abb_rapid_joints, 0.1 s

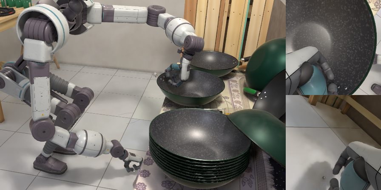R joints 40 15 -38 75 5 -25 7, 549 -21 27, 4 2 -100, 85 52 4, 2, tips 24 42 133, 27 75 135, 9 54 93. L joints 129 31 -94 88 101 -97 37, 708 86 637, -80 23 -55, -50 24 83, 3, tips 24 -41 133, 27 -75 135, 9 -54 93. Torso joints 143. Base. Camera 923 -1478 1347, -20 87 -46, 97 23 2
T_ROB_R: MoveAbsJ [40.0,15.1,-38.1,75.5,5.3,-24.5,7.4], vmax, fine, tool0;
T_ROB_R: g_MoveTo 2.4;
T_ROB_R: Set_thumb [24.4,41.7,133.2];
T_ROB_R: Set_index [26.8,74.8,135.3];
T_ROB_R: Set_middle [8.8,54.2,93.3];
T_ROB_L: MoveAbsJ [128.8,31.3,-93.5,87.7,101.3,-96.7,37.0], vmax, fine, tool0;
T_ROB_L: g_MoveTo 2.9;
T_ROB_L: Set_thumb [23.9,-41.4,133.5];
T_ROB_L: Set_index [26.5,-75.1,135.3];
T_ROB_L: Set_middle [8.9,-54.3,92.9];
Set_torso [142.6];
Set_base [0.0,0.0,0.0];

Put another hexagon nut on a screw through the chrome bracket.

T_ROB_R: MoveAbsJ [40.0,14.9,-38.3,74.6,5.4,-23.9,7.2], vmax, fine, tool0;
T_ROB_R: g_MoveTo 2.6;
T_ROB_R: Set_thumb [24.4,41.6,133.2];
T_ROB_R: Set_index [26.8,74.9,135.3];
T_ROB_R: Set_middle [8.8,54.3,93.4];
T_ROB_L: g_MoveTo 2.8;
T_ROB_L: Set_thumb [24.0,-41.3,133.5];
T_ROB_L: Set_index [26.2,-75.3,135.3];
T_ROB_L: Set_middle [8.9,-54.2,92.9];
Set_base [-0.1,0.0,0.0];
